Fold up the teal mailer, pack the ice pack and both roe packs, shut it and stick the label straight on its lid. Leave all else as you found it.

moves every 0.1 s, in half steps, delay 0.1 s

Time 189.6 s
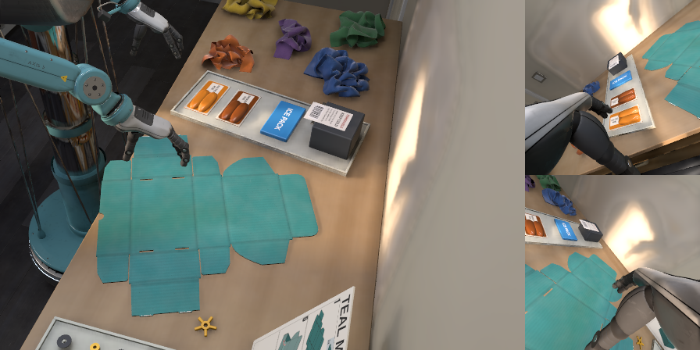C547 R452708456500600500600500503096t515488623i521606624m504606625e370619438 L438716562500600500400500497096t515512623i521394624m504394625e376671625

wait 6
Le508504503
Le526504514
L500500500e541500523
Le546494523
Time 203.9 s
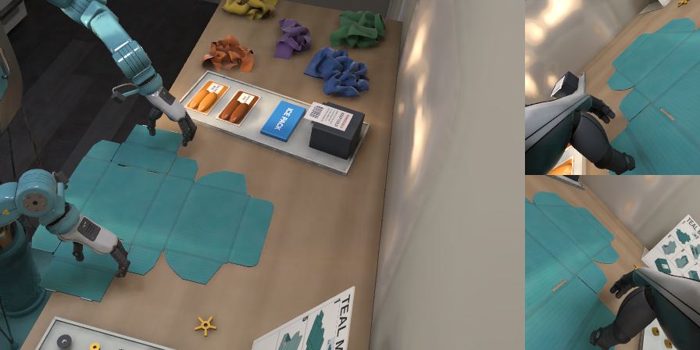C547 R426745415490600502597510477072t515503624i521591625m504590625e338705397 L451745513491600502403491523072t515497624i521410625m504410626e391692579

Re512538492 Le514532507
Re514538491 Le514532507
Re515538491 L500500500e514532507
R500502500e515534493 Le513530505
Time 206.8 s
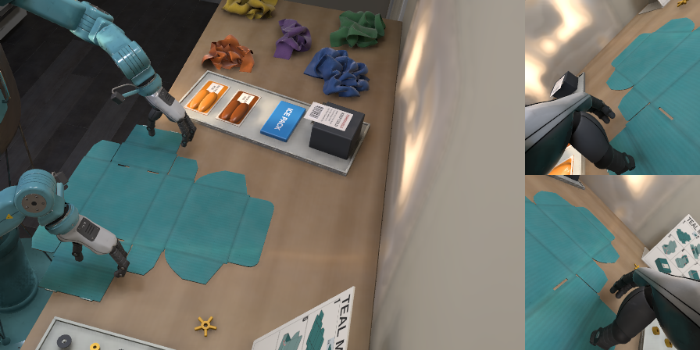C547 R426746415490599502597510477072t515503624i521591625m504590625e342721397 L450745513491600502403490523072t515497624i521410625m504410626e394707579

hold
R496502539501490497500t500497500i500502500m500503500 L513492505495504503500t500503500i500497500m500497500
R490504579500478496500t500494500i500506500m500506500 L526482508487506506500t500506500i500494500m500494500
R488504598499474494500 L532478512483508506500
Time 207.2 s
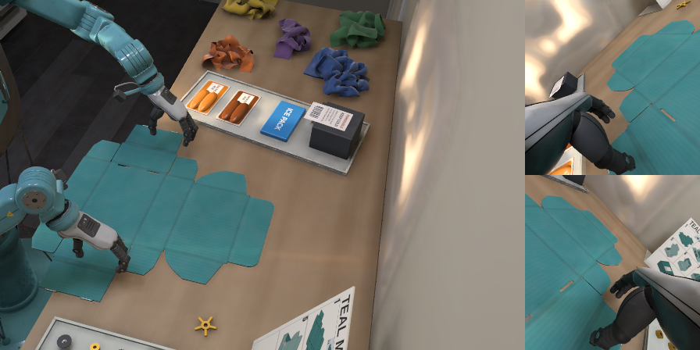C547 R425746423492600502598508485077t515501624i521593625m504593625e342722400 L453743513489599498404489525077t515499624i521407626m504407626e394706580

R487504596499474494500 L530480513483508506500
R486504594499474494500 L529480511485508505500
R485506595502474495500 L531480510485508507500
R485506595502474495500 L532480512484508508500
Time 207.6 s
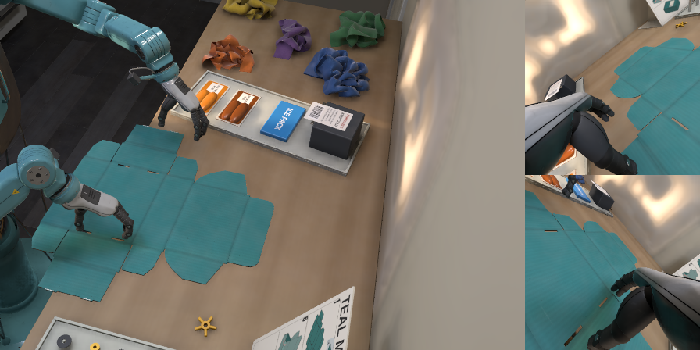C547 R422747443496600500600504504084t515497624i521596625m504596625e342725406 L459739515484598488406489533084t515503624i521404626m504404626e396703582

R486506593500474496500 L532480512483508506500
R489512576500478496500 L533480509485508505500
R491522553500484496500 L534478506485508505500
R495528527 L533476505485510507500
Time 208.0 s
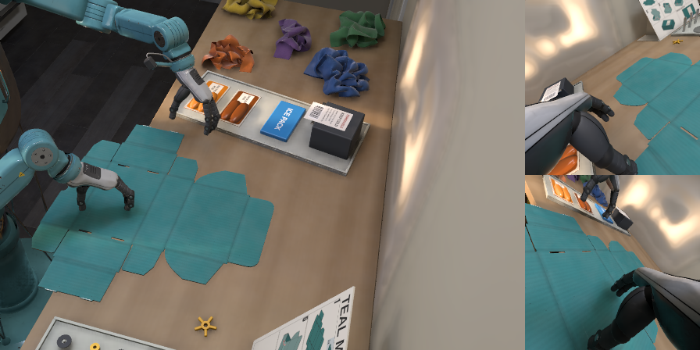C547 R420749458499600499598501518084t515497624i521596625m504596625e343726411 L465735517479595479408489539084t515503624i521404625m504404626e398701582

R497526508501498497500 L535474504485508507500
R496516502497500484500 L536472501486508509500
R494506501493500470500 L536468497486508509500
R489502501492500464500 L535462490488506508500
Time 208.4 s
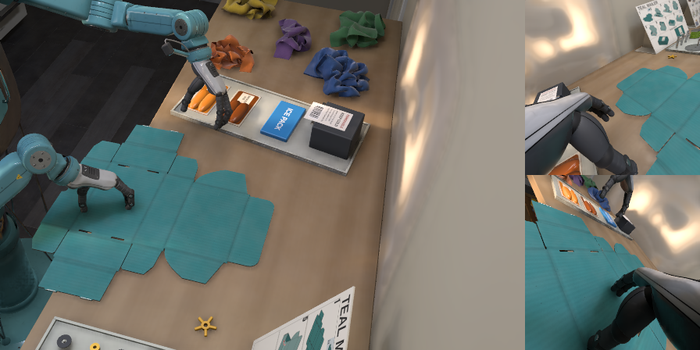C547 R419753460508600498598493520085t515496624i521596625m504596625e339728412 L472729517472591470412488546084t515503624i521404625m504404626e402697578

R487504501491500462500 L533462485491504509500
R489504501490500460500 L531462481495504509500
R489506501490500460500t500501500 L529460478497504508500
R489508501491500462500m500500501e444506497 L528460476499502507500
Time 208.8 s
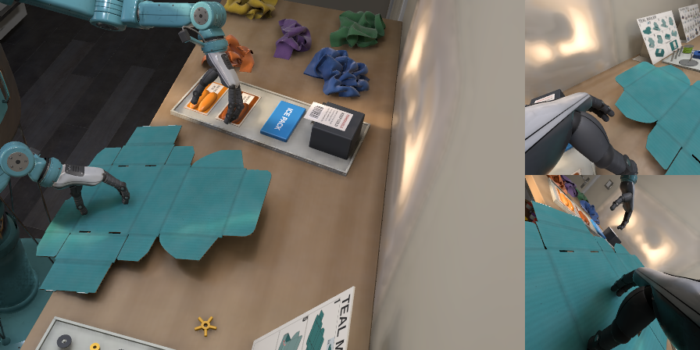C547 R418752461534594492592468521085t515496624i521596625m504596625e328730411 L479721513465587466415485550084t515503624i521404625m504404626e410691570

R491508500491500462500t500502501e445504501 L523462469498502505500
R491510500490500460500e443504511 L505476445
R493512499489500463500 L486490418
R497512499494500477500t501503500 L478500404500500500500
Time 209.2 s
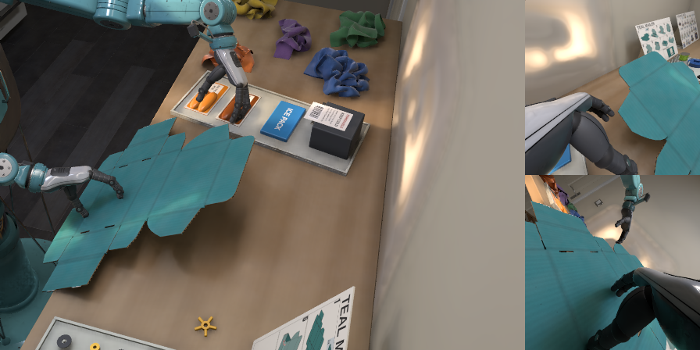C547 R416752461561578485579443525085t514497625i521596625m504597626e313732413 L480714502461586465416483551084t515503624i521404625m504404626e415684559

Rt501501500i500499500 L480500408
Rt501504501i500496501m501498500 L488500441
Rt501509501i500494501m501496500
Rt501508501
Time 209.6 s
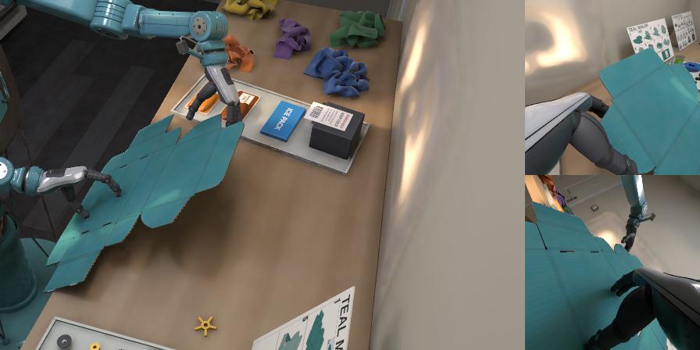C547 R416752461564575485576441525083t514497625i521593626m504597625e312732414 L477714489461586465416483551084t515503624i521404625m504404626e415685553

hold
R506508495t502506501i500499500m500498500
Rt502505501i500501500m500499500
Rt502503501i500502500
Rt502502500 L504504500
Ri500503499m500500501
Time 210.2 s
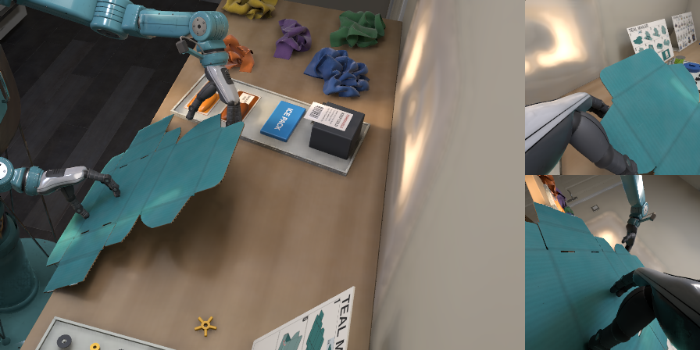C547 R416752461564576485576441525081t514498625i521593626m504596625e312732414 L478714489461585465416483551084t515503624i521404625m504404626e415686553

Ri500501499
Ri500501500
hold
Ri500501500m500500499
R508506494502500508500t501501501 L496502502
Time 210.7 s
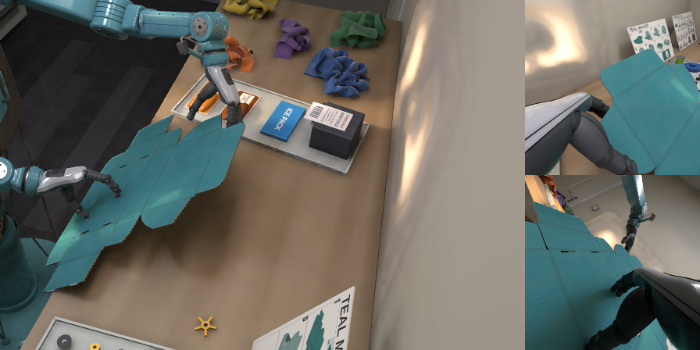C547 R416752461564575485576441526083t514497624i521595626m504595626e312732414 L478714489461585465416483551084t515503624i521404625m504404626e415685553

R513506494505500520500 L484502503
R515504493507502530500t501501500i500501500 L478502506
R515506493509502533500m500501501 L479502503
R515506493510500535500 L484504503
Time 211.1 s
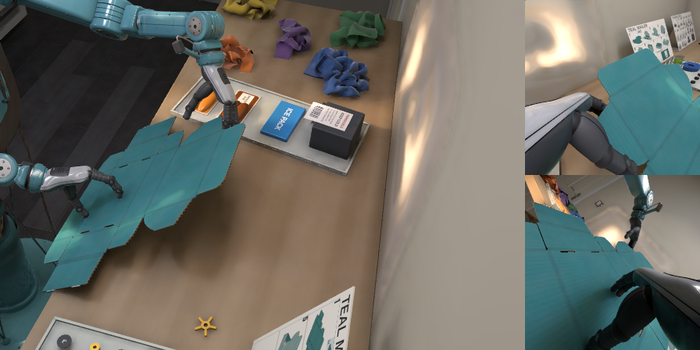C547 R417752461554583487583450524083t514497625i521595625m504595624e317731412 L475714490462586465416483551084t515503624i521403625m504404626e414688556

R515506493508500536500 L485506500499500498500
R513506494508500536500 L487506500
R513506494509500538500 L487506500497502499500
R513508494507502539500t501501501 L487504500i500502500
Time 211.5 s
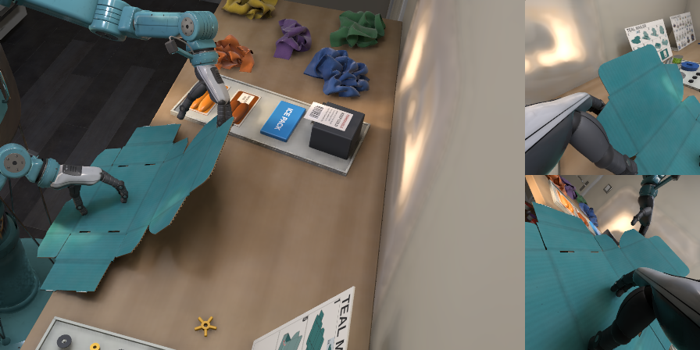C547 R418752461529595494594473521083t514497624i521596626m504595625e330730411 L471715490463586464415484551085t515503624i521403625m504404626e412691560

R511508495504502538500 L487504500
R509510496504502538500 L487502501499500498500i500502501
R509512496505500540500e557484509 L487504501
R507510497498498529500 L476494505498502496500
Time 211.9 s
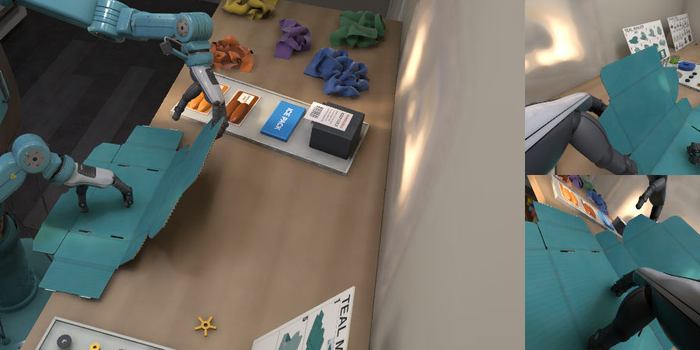C547 R419753461508600497598493520083t515498625i521596626m505595625e338729413 L469716490463586464416485551084t515503624i521403625m504404626e411693561

R503508497486494513500t500502500i500499500 L455480512496504495500i501502500e483512543
R498510496478490501500t500499500i500501500m499503501 L433472518494506496500
R498512496477488498500m499504501 L426474521493506499500
R500512496475486498500 L426480521493506499500
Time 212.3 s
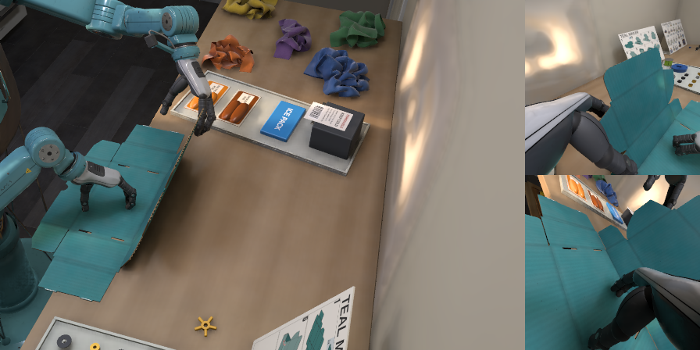C547 R420752460500599489597503525083t515498625i521596625m504596626e345726414 L458711493465586462416490554084t515503624i521404625m504404626e405697572

R500512496475488498500m500500499 L425488519493506499500
R500512496475488498500 L423496520493506499500
R499512494474488497500m500499500 L423502520493506499500
R499512494474488497500 L424510522493506499500
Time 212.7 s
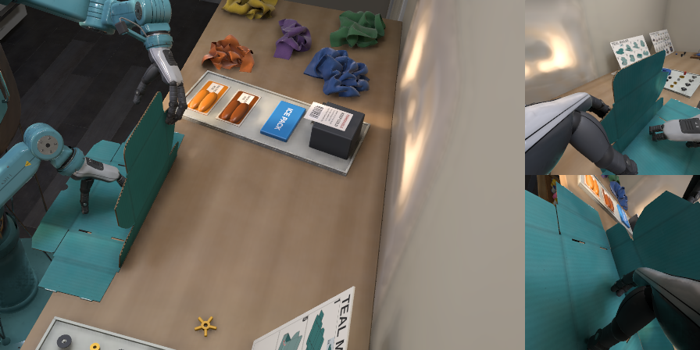C547 R420752460506597475594503533085t515497625i521596626m504597625e347725413 L444709497465584459418493557084t515503624i521404625m504404626e399700581

R499512494475488498500 L426518521493506499500
R499512494473488499500 L426526521493508499500
R501512493472488497500 L427532518493508499500
R501512493478492499500i501500500 L445528514
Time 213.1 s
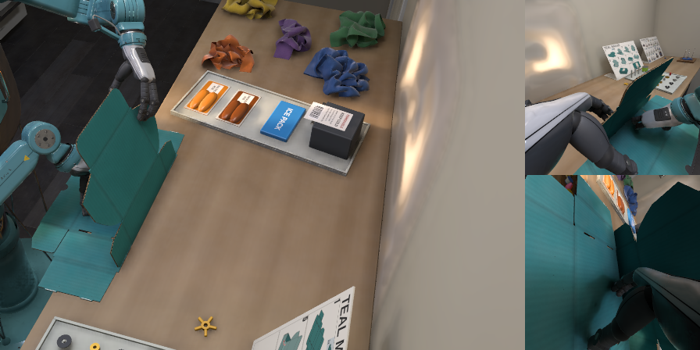C547 R421752459515591461591503542085t515497625i520597625m504596626e348725413 L427712501465583456420498560084t515503624i521404625m504404626e388703592

L474514505497502499500
Ri502500500 Lm500500499
L502502499
hold
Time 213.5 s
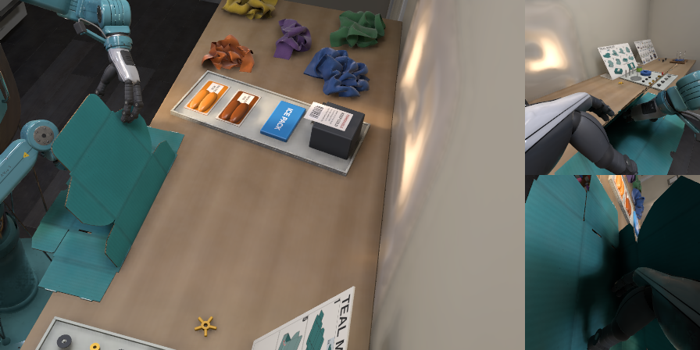C547 R421752459519587454589505545085t515497625i520597625m504596626e349724413 L420716503465582455421501562084t515503624i521404625m504403625e381704597

hold
Ri503499500 Li499501500e495524480
Le485548458
Li499500500e481560445
Le482558438
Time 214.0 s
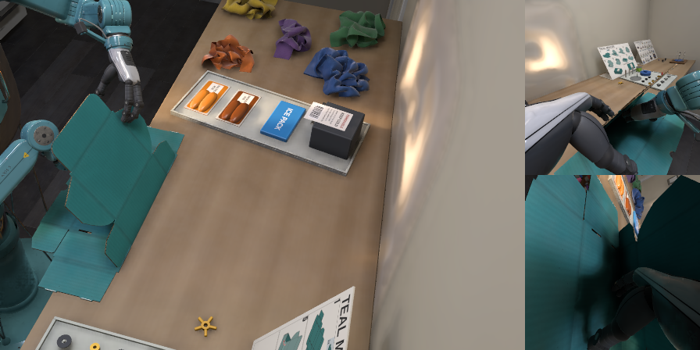C547 R421752459519587454589505545085t515497625i521597625m504596626e349724413 L420716503465582455422500562084t515503624i521404625m504403625e378712590

L502502499e483554431
Le483548426
Ri502498501 Le484542423
Li500501500e485536421
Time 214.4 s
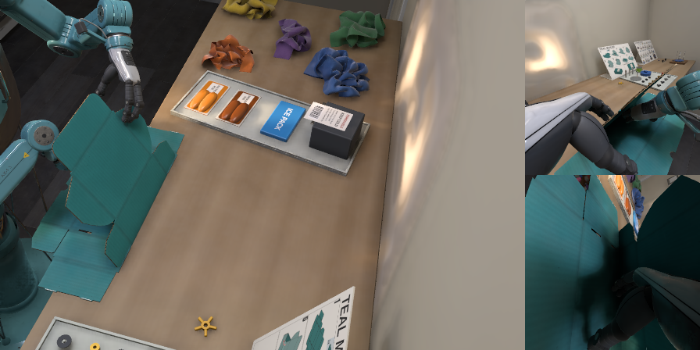C547 R421752459519587454589505545085t515497625i521597625m504596626e349724413 L420716503465582455422501562085t515503624i521404625m504403625e375721579

Le489530424
Li501501501
Le500504480
Lm500500501
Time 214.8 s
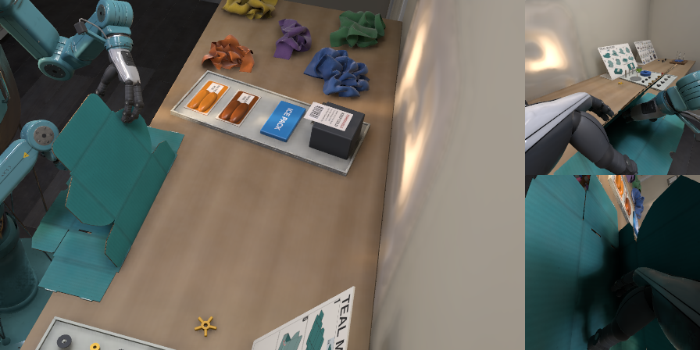C547 R421752459519587454589504545085t515497625i521597625m504596626e349724413 L420716503465582455421500562085t515503624i521404626m504403625e373727564

hold
hold
L537488485503498503500t500496500i500498499m500504500e545476512
L575474472506496504500t500490500i500497499m500510500e584458501
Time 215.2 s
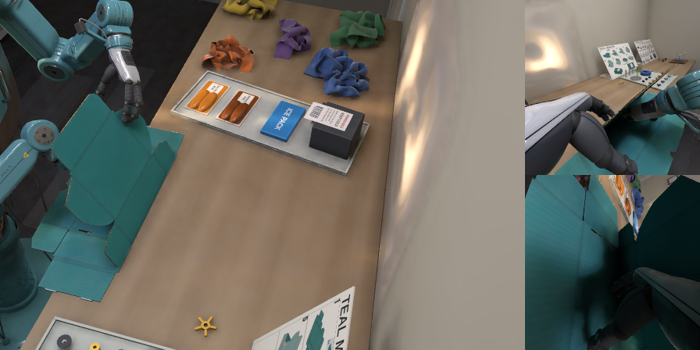C547 R421752459519587454589504545085t515497625i521597625m504596626e349724413 L420716503465582455422500562085t515503624i521404626m504403626e373727564

Ri502497501 L598472468508494503500t500489500m500511500
L598478470508494503500t500498501i499502501m500499500
L599484472508494503500t500499501i499505501m500496500
L599494472508492503500t500495500i500511501m500500499
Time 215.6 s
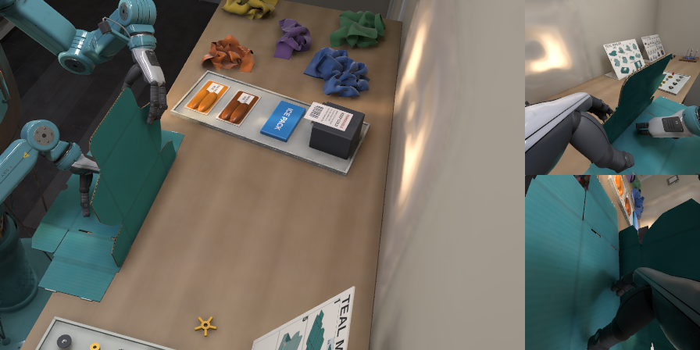C547 R421752459519587454589504545085t515497625i521597626m504596626e349724413 L440710497464584459420494559074t515495625i521403626m504410626e394715559

L599506472508492503500t500492500m500504500
R498512492499500507500t500499500i503500501m500502500 L598516474508492503500t500492500i500507500m500505500
R501502488508494512500 L596530473507492501500t500493499i500505499m500504500
R506494484520486519500i503500500 L591542478509492500500t500493499i500505500m500504500
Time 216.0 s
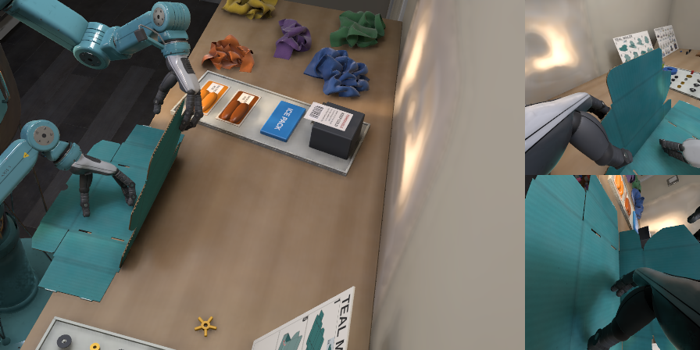C547 R421752459519587455589505546086t515496625i521597626m504597626e349724411 L460712492463585462417488555060t515488625i521413626m504412625e405704552

R510492489525480521500i502500500 L584552486509494500500t500491498i500507499m500506499
R509494496525478521500 L575556500506496499500t500507500i500501500m500502500e529452482
R512498501525478521500i499501500 L556556536503502492500e515474513
R512500501527478521500i498501499 L535552572499508483500i500497500
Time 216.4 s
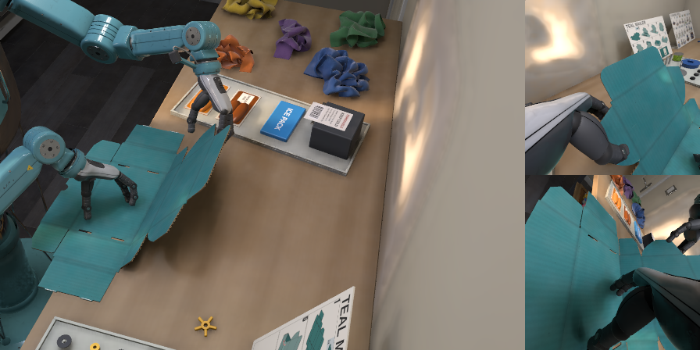C547 R422751458512595471581507558087t515496625i524597626m504598626e350722406 L475721489462586465416484552048t515481624i521419625m504417625e410696547

R512500503526478519500 L512550587495514480500
R512504503526478519500 L494548587495514480500
R512516501525480517500 L474554578497512484500
R510526502522484514500 L459562563499510489500
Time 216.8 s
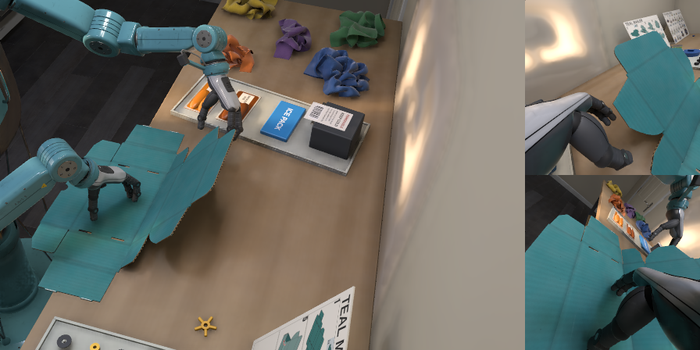C547 R425752459500600493568505573088t515496625i522598625m504598626e354718403 L479733508471590466420497560060t515491624i521416626m504416625e405703560

R505522502513492509500 L445570543
L440572519
Rm501506501 L454554482
R496518500m501507501 L468528449
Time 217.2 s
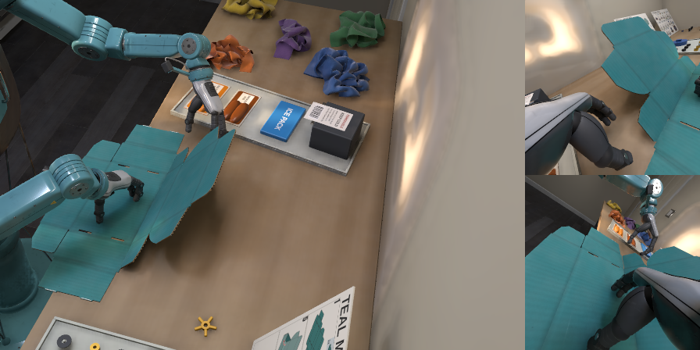C547 R426753460497600503564500577085t515496625i522598625m503593624e354717403 L469746515474591467422500562060t515491624i521416626m504416625e396711566

R496518500496498506500m502508501 L465506452500500500500
Rm502509501 L453494475
Rm502510501 L442490498
Rm502511501 L439486506
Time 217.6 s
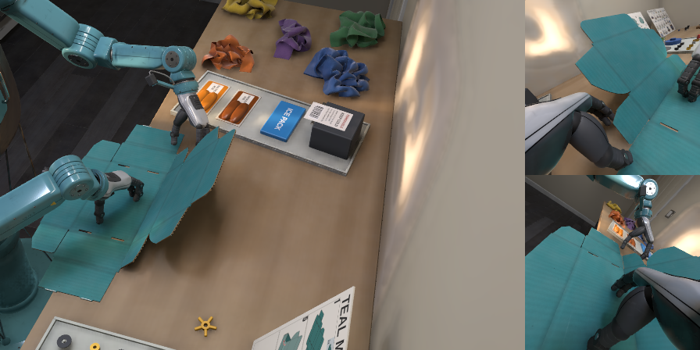C547 R426753459497600503564500577085t515496625i522598625m504594624e354718402 L460749507474591467422500562060t515491624i521416626m504416625e390717566

Rm502512501 L437486503
Rm501513501 L439488491
L448490473
Rm501514501 L459492455
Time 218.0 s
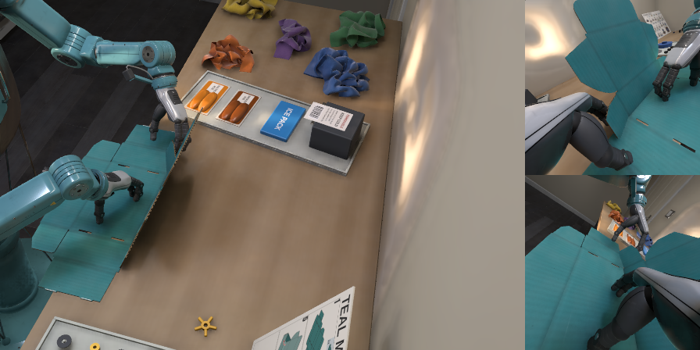C547 R426753459497600503564500577086t515496625i522598625m504595625e354718402 L445745506474591467421500562060t515491624i521415625m504416625e379722572

Rm501514501 L474496439i501501500
Rm502515500 L485500439
L494500459
Rm501514500
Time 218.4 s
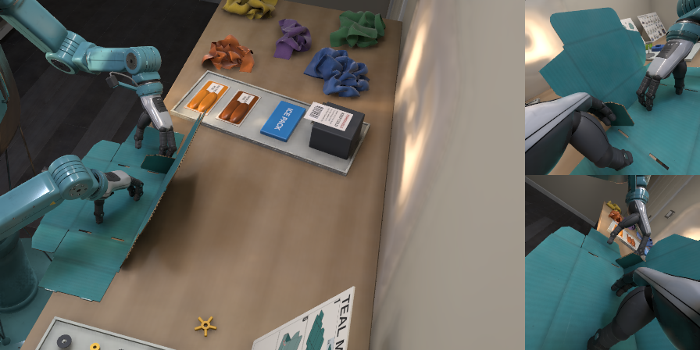C547 R426753459497600503564500577087t515496625i522598625m504597625e354718402 L440744496474591467422500562060t515491624i521417625m504416625e379723567

hold
Li500499500
Rm500509500
Rm500508500
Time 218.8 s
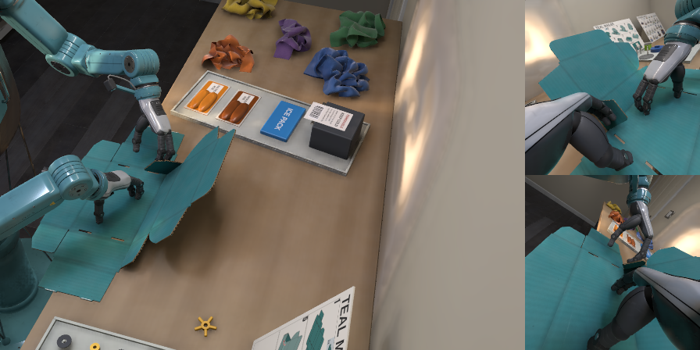C547 R426753459497600503564499577090t515496625i522598625m505602625e354718402 L440744494474591467422500562060t515491624i521417625m504416625e379724566

Rm500506500 L494500520
Ri499499501 L483494554i500498500
Rt501505501i499495501m500499500 L458494557e456504547
Rt501511502i499492502m500496501 L425502524i500499500e438514533
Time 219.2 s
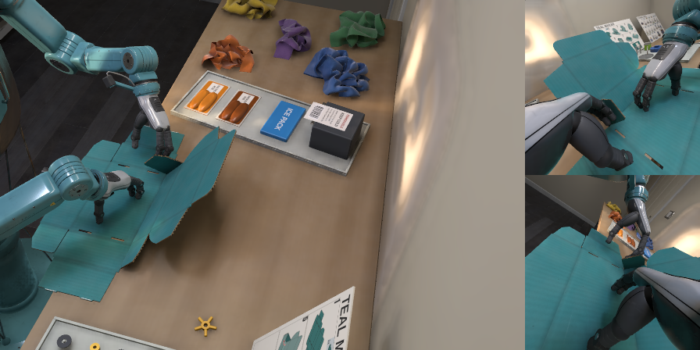C547 R426753460497600503564499577090t515496625i521598626m504602625e354718402 L437743501474591467422500562060t515491624i521416625m504416625e374724573

Rt501516502i500489501m500494501 L404510492499502498500e423520520
Rt500512501i500493501 L400510478498502492500i500501500
Rt500509500i500497500m500496501 L413508479497500484500
Rt500506500 L436504481496500473500
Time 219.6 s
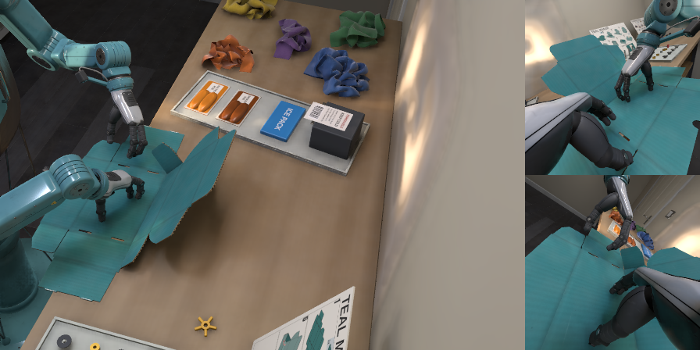C547 R426753460497600503563500577077t515503626i521589627m504601625e354717403 L420744500476591467422503563061t515491624i521415625m504416625e361727576

Rt500502500i500501500 L452502482496502467500
Rt500499500i500503500 L460500485495504465500
Rt500496499i500505499m500498500 L463500486494502463500
Rt500495499i500506499 L464500488494502463500
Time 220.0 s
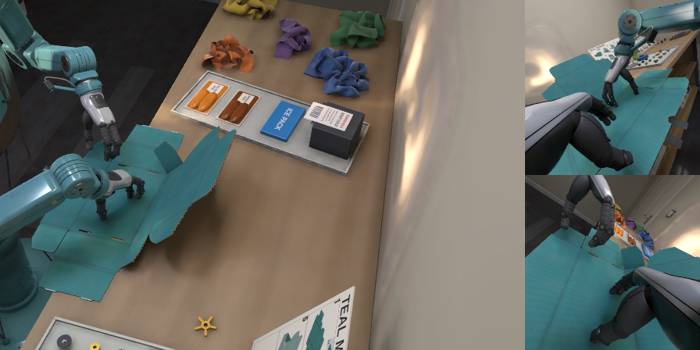C547 R426753460496600503563500577075t515505626i521589627m504601625e354717403 L409745497497593464425522563060t515491624i521416625m504416625e344728578

Rt500494499 L463502486494502463500
Rt500494499i500503499 L463504486494502463500
Rt500495500 L463510486495502465500
Rt500496500i500502500 L464522488495500465500
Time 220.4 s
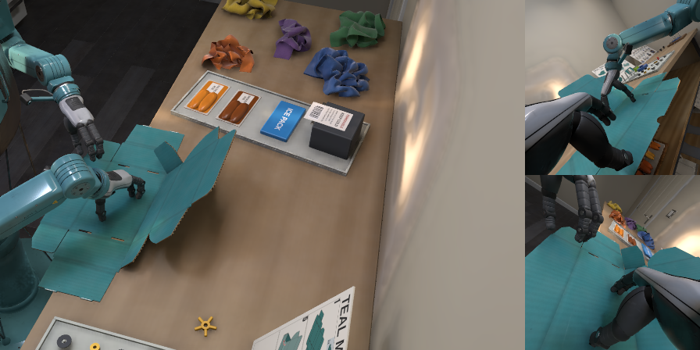C547 R426753460496600503563500577082t515501625i521595626m504601624e354717403 L402745494522589460435544562060t515491624i521416625m504416625e328725580

L471534489496500473500
L484546490498500486500
L507540490
Rt500502500i500498500m501497502 L524520491
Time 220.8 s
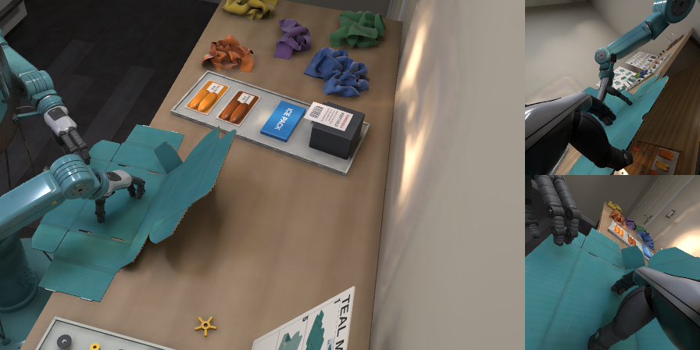C547 R426753460497600503563500577086t515498625i521597626m503601624e354717403 L396752491538582457445557561060t515491624i521416625m504416625e318722580

Rt500503500 L533500489
L533490489
Rt500501500 L525480493
Ri500501500 L516466497
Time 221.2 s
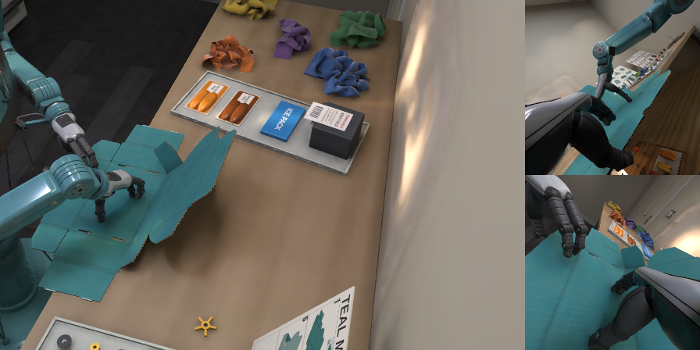C547 R426753460497600503563500577084t515500625i521595626m504601624e354717403 L402752489538582457445557561063t517494624i521416625m504416625e323725578

Rt500498500 L514456498t498495500
Ri500502500m501497501 L520452495t497493500
L528450494t497492500
Rt500497500m501498501 L535454490t497491500
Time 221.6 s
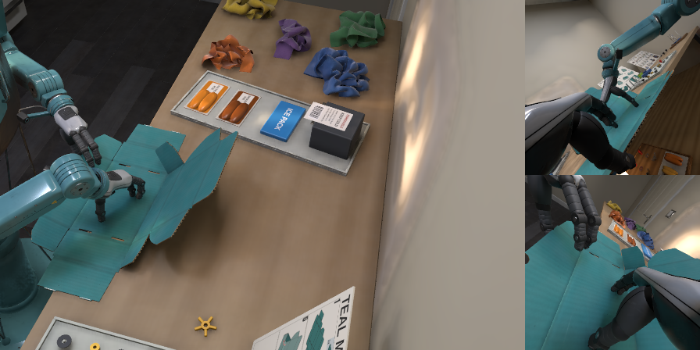C547 R426753460497600503564500577085t515499625i521597626m503601624e354717403 L405744489538582457445557561065t517496624i521416625m504416625e326726577

Rt500499500i500499500m501497501 L545460488t497490500
Rt500502500i500498500 L556468487t497490500
Rt500506500i500496500m501495501 L562478487t497490500
Rt500507500i500496500 L568492486t497490500
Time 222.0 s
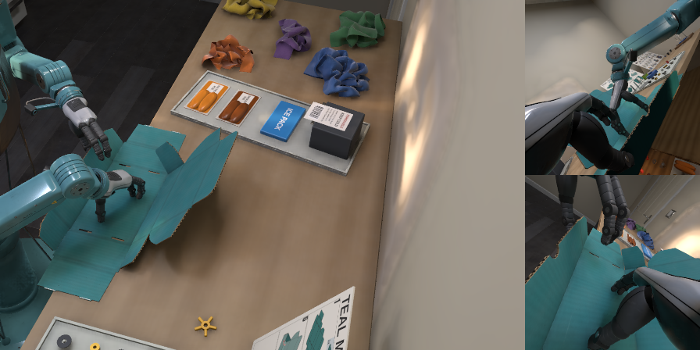C547 R426753460497600503564500577085t515499625i521596626m503602624e354717403 L414737486538582457445557561062t516493624i521416625m504416625e338730573

Rt500504500i500498500 L556498487t497490500
Rt500501500i500501500m501495501 L532500494
Rt500498500i500502500
Ri500503500m501497502
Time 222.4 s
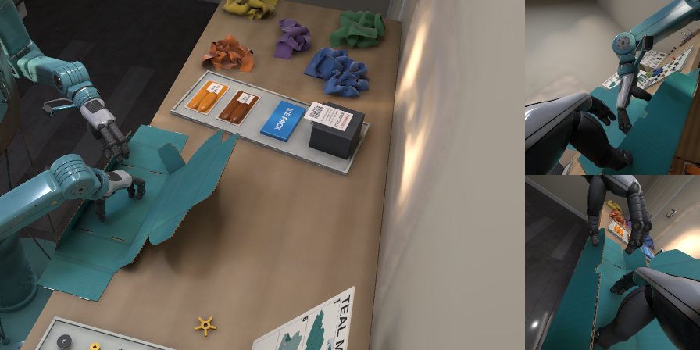C547 R426753460497600503564500577081t515501625i521593626m503602624e354717403 L422736485538582457445557561059t515490625i521416625m504416625e345731571

Rt500497500
Rt500497500i500502500
Rt500497500m501497501e493514519
Re487526539 Lt498494499
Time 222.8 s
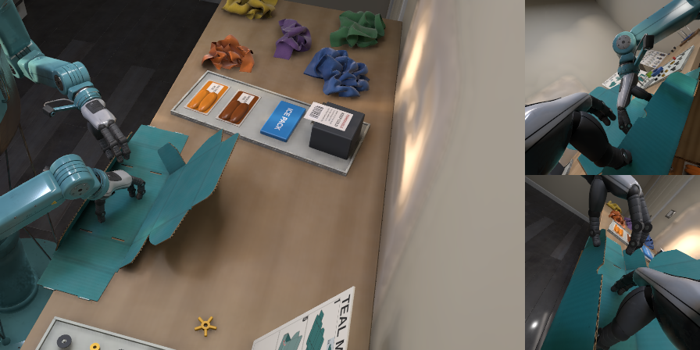C547 R426753460497600503564500577086t515498625i521597626m503602624e354718404 L422736485538582457445557561058t515489625i521416625m504416625e345731571

Rt500502500i500499500m501496501e484530551 Lt498495499
Rt501506500i500496500m501495501e486528555
Rt501507501e488522550 Lt498496500
Rt500504500i500498500 L504500498t498497500
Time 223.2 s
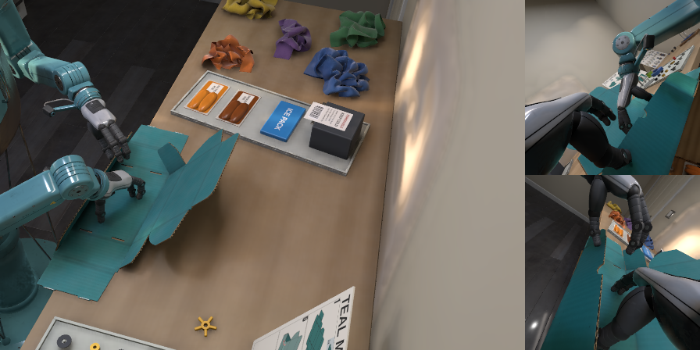C547 R426753460497600503564500577084t515499625i521594626m503602624e351724414 L422736485538582457445557561058t515488624i521416625m504416625e345731571

Rt500502500i500501500m501496501
Rt501500500i500502500 Lt498497500
Rt500499500i500503500 Lt498498500
Rt500498500
Rm501497502 L503502501t499498500
Rt500498500i500501500 L484506514
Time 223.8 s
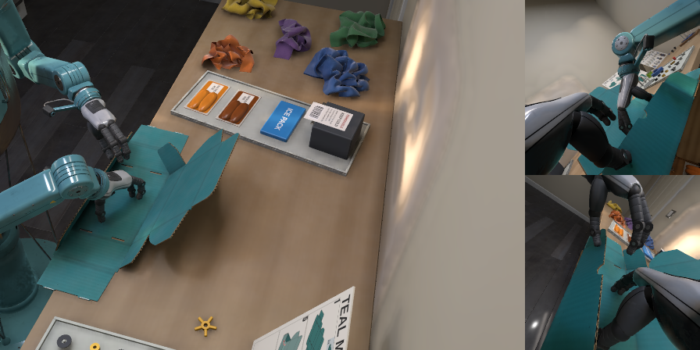C547 R426753460497600503564500577085t515499625i521596626m503601624e351724415 L423736484538582457445557561058t515489624i521416625m504416625e345731571

Rt500498500 L464514532t499499500
L468520550499500507500
Rt500501500i500499500 L489520562497500517500t499501500
Rt501505500i500497500m502495501 L511516567497500526500t499501500e523468569
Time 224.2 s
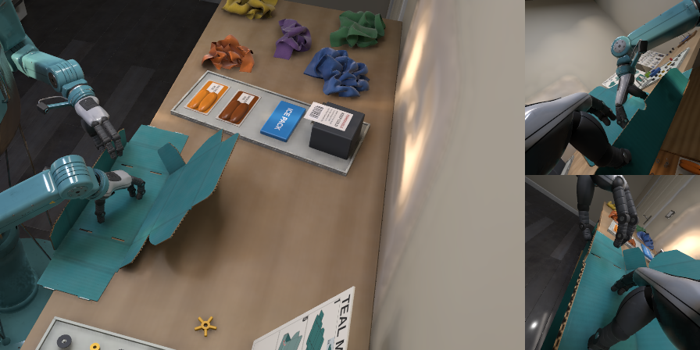C547 R426753460497600503564500577087t515498625i521597626m503602624e350724415 L417738490537583457444556561057t515488624i521416625m504416625e339728577

Rt501507500i500496500 L527512569496500530500t499501500e540464567
Rt500505500 L540508554496500529500t499501500
Rt500502500i500501500 L548504533498500523500
Rt500499500m501496501 L550498503498500514500t500501500
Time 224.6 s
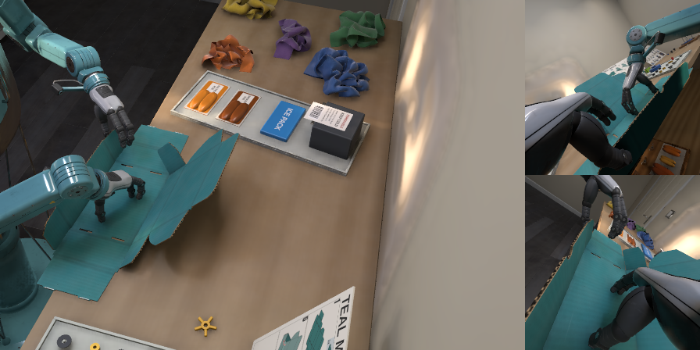C547 R426753460497600503564500577082t515501625i521593626m503601624e350724415 L422741504518587454433545559060t515491624i521416625m504416625e350720592

Rt500498500i500503500 L546494476
Rt500497500 L532494454
Rm501497501 L513494443t499498500
Rt500497500i500501500 L496496438t500497500
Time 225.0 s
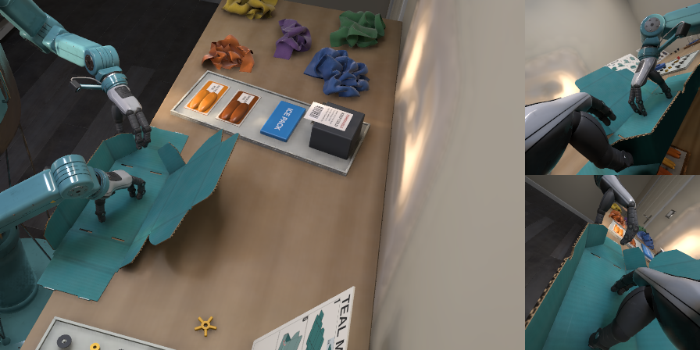C547 R426753460497600503564500577085t515499625i521596626m503601624e350724415 L430740499514587454431542559062t514493624i521416625m504416625e358724584

L486498441
L486500460
L494500483t502497500
Rt500501500
